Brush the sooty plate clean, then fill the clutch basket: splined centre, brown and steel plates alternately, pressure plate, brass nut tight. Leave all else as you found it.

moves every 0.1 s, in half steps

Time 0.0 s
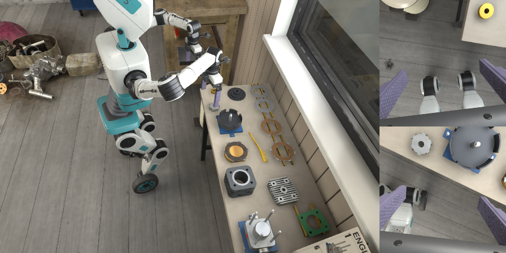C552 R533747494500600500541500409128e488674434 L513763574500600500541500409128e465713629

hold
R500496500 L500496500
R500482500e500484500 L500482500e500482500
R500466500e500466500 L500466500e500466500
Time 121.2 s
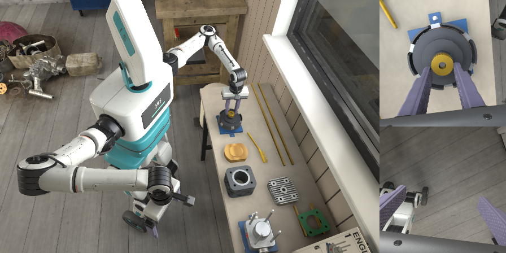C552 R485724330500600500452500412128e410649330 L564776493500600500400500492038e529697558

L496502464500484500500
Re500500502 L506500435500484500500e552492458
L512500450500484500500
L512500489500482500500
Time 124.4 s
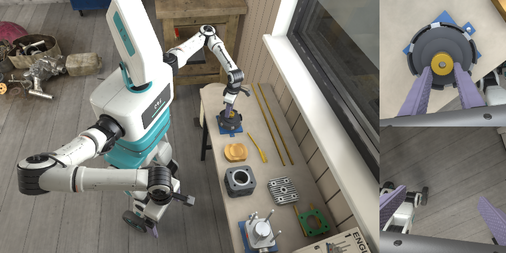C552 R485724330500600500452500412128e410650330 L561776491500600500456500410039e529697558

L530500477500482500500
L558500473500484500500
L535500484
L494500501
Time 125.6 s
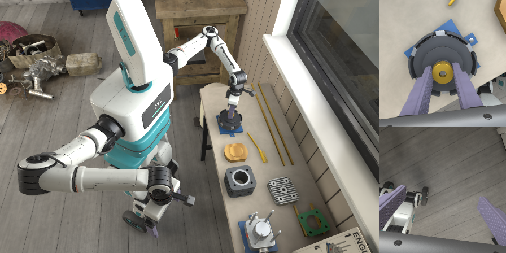C552 R485724330500600500452500412128e410649330 L565776489500600500468500405035e532697555

hold
L500500498498508500500
L500500498498546500500
L500500498500588500500
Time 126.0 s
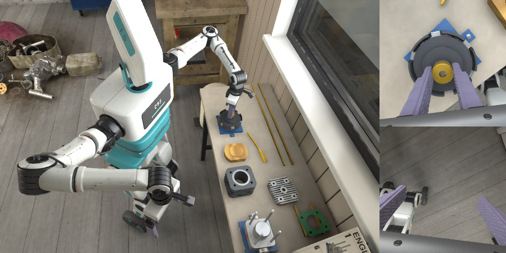C552 R485724330500600500452500412128e410649330 L565776489500600500447500415035e532697555

L500500498500608500500
L500500498500612500500
L500500498500612500500
Re500500500 L500498498500614500500e500492500
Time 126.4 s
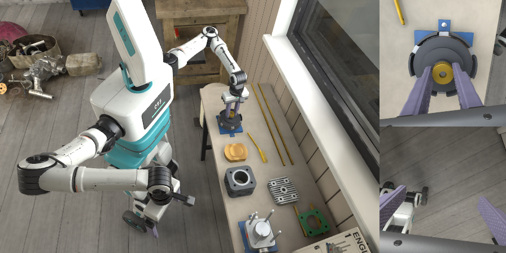C552 R485724330500600500452500412128e410649330 L565776488500600500402500480035e532697555

L500498500500614500500
L500498500500608500500
L500500500500568500500
hold
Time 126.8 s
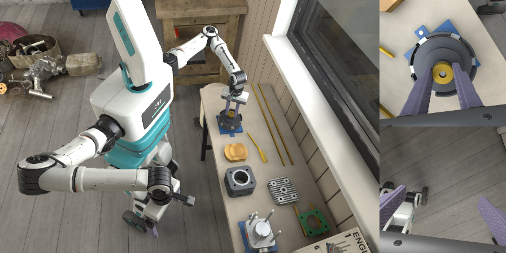C552 R485724330500600500452500412128e410649330 L565776488500600500408500539035e532697555

hold
L502500500500504500500
hold
hold
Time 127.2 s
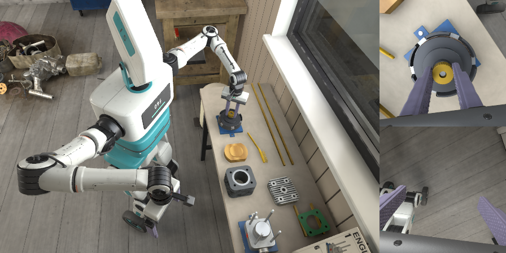C552 R485724330500600500452500412128e410649330 L565776488500600500408500540035e533697555

L502500500500548500500
L502500500500594500500
L502500500500610500500
L502500500500614500500
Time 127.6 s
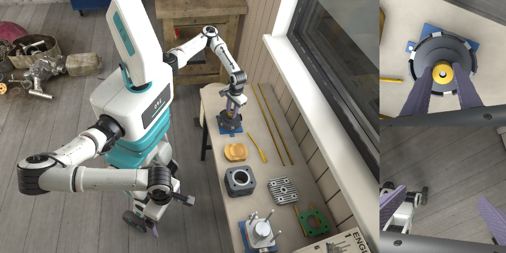C552 R485724330500600500452500412128e410649330 L564776489500600500450500587036e532697555

L502500500500614500500
L502500498500614500500
L502500498498612500500
L500500498500614500500e503494497
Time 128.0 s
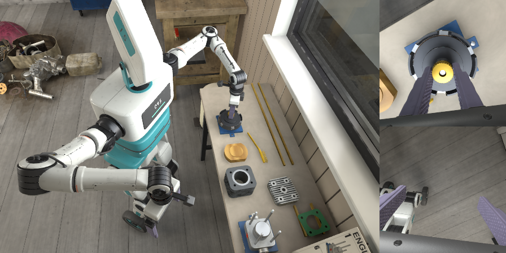C552 R485724330500600500452500412128e410649330 L565776489500600500530500595036e532697555

Re501506496 L500500498500612500500
L500500498500606500500
Re498506498 L498500498500566500500e500496500
L498500498500528500500
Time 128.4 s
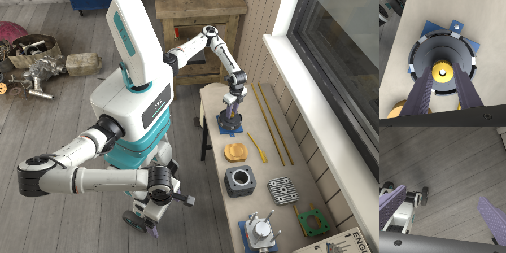C552 R485724330500600500452500412128e410650329 L565776488500600500579500561035e532697555

hold
hold
L498500500500500500510
L498500500500500500507
hold
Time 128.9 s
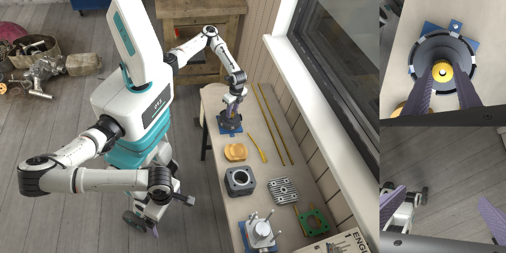C552 R485724330500600500452500412128e410650329 L565776488501600500580500560035e532696555

hold
L500500500500492500500
L500500500500456500500
L500500500500416500500
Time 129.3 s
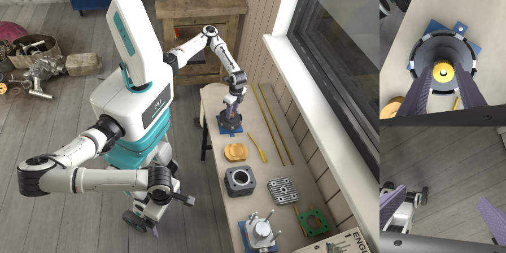C552 R485724330500600500452500412128e410650329 L565776488500600500564500577042e532696555

L500500500500400500500
L500500500500396500500
L500500500500396500500
L502500500500396500500
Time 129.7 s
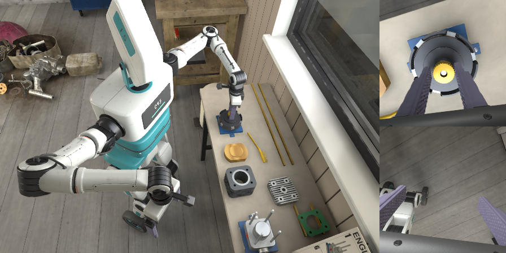C552 R485724330500600500452500412128e410650329 L565776488500600500492500600042e532697555

L500500500500396500500
L500500500500404500500
L500498500500440500500
L500498502500478500500
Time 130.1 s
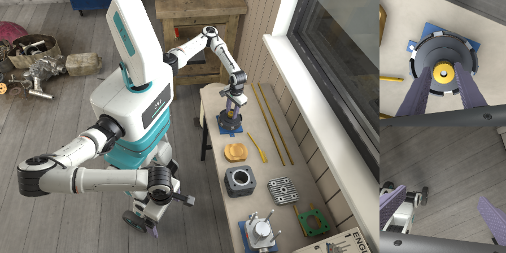C552 R485724330500600500452500412128e410650329 L565776488500600500440500580042e532697555

hold
L500498500
L500498500500502500460
L500500500500502500460
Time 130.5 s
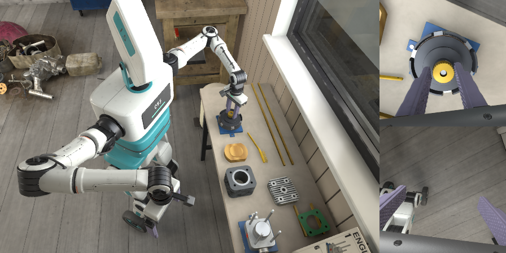C552 R485724330500600500452500412128e410650329 L565776488500600500440500580040e532697555

L500500500500500500460
L502500498500500500465
L502500498500506500500
L502500498500544500500
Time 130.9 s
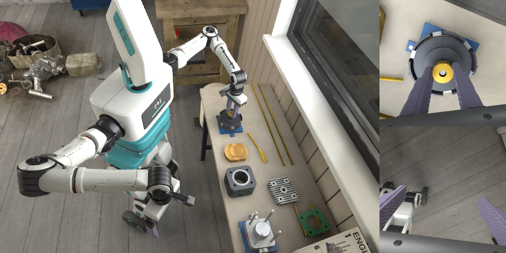C552 R485724330500600500452500412128e410650329 L565776489500600500444500583035e532697555

Re498500500 L502500498500584500500e500494500
L502500498498604500500
L502500498498608500500
L502500498500608500500
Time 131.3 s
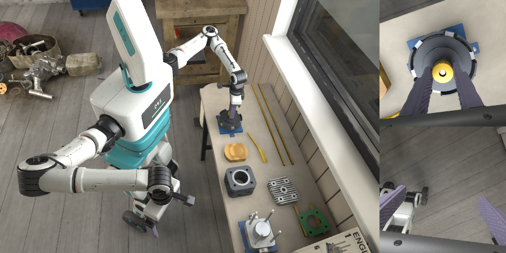C552 R485724330500600500452500412128e410650330 L565776489500600500515500599036e532697555

L500500498500610498500
L500500498500608500500
L500500498498600500500
L500500498500562500500
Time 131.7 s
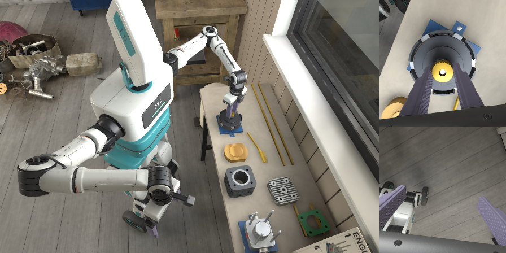C552 R485724330500600500452500412128e410650329 L565776488500600500576500565036e532697555

L500500498500526500500
hold
hold
L498500500500500500517
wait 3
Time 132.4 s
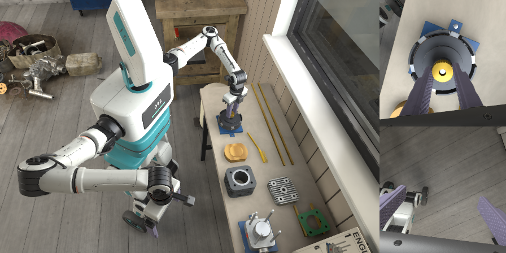C552 R485724330500600500452500412128e410650329 L565776488500600500580500560035e532697555

hold
L500500500
L500498500
L500486500
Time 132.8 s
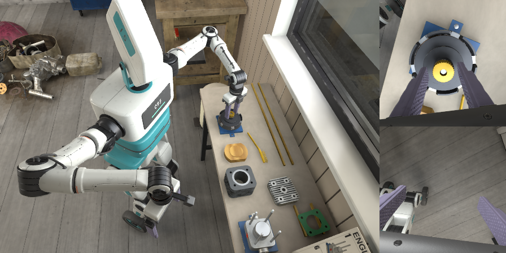C552 R485724330500600500452500412128e410650329 L565775488500600500580500560052e532697555

L500468500
L500446500
L500432500
L502432500
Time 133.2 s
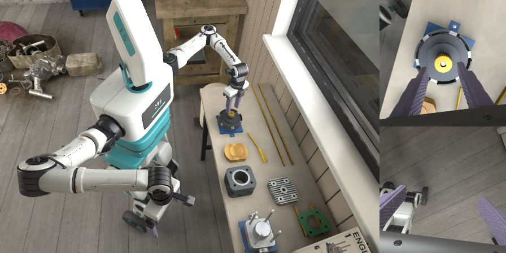C552 R485724330500600500452500412128e410650329 L565763488501600500580500560052e531696556

L502440500e500486498
L500458500e500488498
L500474500e502492498
L500488500
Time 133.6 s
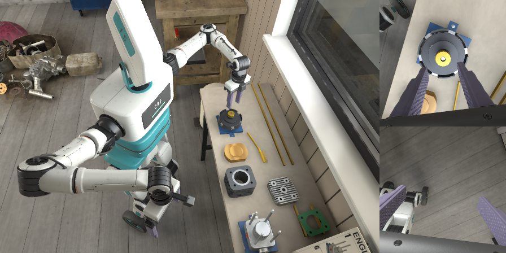C552 R485724330500600500452500412128e410650329 L565755488500600500580500560052e531694556

hold
hold
hold
hold
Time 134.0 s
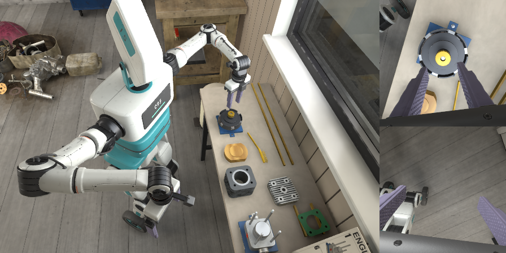C552 R485724330500600500452500412128e410650330 L565755488500600500580500560052e532693556

hold
hold
hold
hold
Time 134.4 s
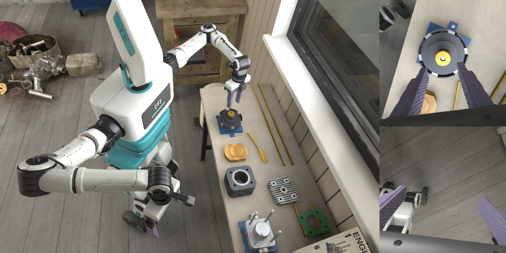C552 R485724330500600500452500412128e410650330 L565755488500600500580500560052e532693556

done
